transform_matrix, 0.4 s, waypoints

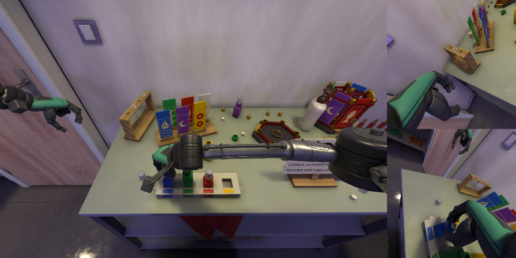R 380 87 899, 0 -1 -100, 71 70 -1, 21, tips 15 28 124, 24 63 125, 7 66 126, -10 41 58, -21 41 53. L 543 459 967, 1 0 -100, -86 50 -1, 38, tips 15 -20 125, 23 -74 125, 6 -73 125, -10 -40 66, -21 -39 60. Base. Head 0 40. Camera 114 0 1362, 72 0 -70, 0 -100 0
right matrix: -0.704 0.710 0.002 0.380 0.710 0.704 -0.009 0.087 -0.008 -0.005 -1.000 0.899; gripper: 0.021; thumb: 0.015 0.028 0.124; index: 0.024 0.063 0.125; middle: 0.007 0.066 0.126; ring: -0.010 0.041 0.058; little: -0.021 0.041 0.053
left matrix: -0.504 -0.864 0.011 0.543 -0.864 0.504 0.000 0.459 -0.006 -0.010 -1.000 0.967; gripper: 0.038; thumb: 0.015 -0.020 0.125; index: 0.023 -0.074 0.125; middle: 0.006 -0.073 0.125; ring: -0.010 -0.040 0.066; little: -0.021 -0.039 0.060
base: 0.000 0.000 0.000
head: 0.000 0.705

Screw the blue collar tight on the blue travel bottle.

right matrix: -0.395 0.919 0.012 0.381 0.919 0.395 -0.006 0.088 -0.010 0.009 -1.000 0.899; gripper: 0.007; thumb: 0.017 0.047 0.118; index: 0.023 0.055 0.123; middle: 0.006 0.054 0.122; ring: -0.011 0.043 0.055; little: -0.021 0.041 0.051
left matrix: -0.509 -0.861 0.014 0.543 -0.861 0.509 -0.001 0.459 -0.006 -0.012 -1.000 0.967; thumb: 0.015 -0.021 0.125; middle: 0.006 -0.073 0.126; ring: -0.010 -0.040 0.065
